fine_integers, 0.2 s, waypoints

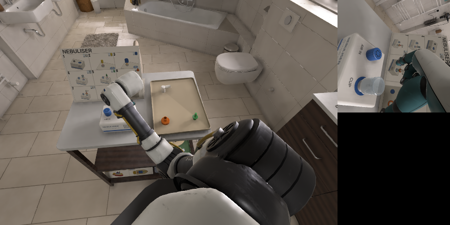R 530 -256 173, 23 -34 -91, 86 51 3, 72, tips 15 -12 123, 16 106 124, 6 44 77, -10 40 66, -21 39 59. Base. Head -47 52. Camera 43 -58 701, 42 -45 -79, -73 -68 0
53014,-25618,17327,13695,23834,-2620,7182,1513,-1216,12296,1568,10579,12360,609,4352,7704,-970,4025,6581,-2092,3873,5933,0,0,0,-8203,9061

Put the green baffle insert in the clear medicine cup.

52712,-26174,17727,13654,23827,-2633,6021,1487,-132,12496,1464,8787,12557,631,4361,7421,-974,4030,6599,-2062,3875,5932,6,20,12,-8113,9062
